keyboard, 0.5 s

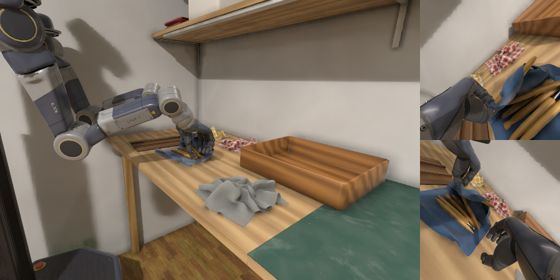R -45 255 762, 6 99 9, 59 -11 80, 34, tips 15 22 124, 21 71 125, 4 71 125, -12 71 122, -28 74 109. L -104 249 967, 10 99 10, -84 14 -53, 4, tips 16 -34 125, 20 -53 126, 5 -52 127, -12 -47 122, -28 -48 109. Base. Camera 1070, 0 27 96, 100 -1 0

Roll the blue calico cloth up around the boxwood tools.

L> d18 f6 w12 i3 q3 x4
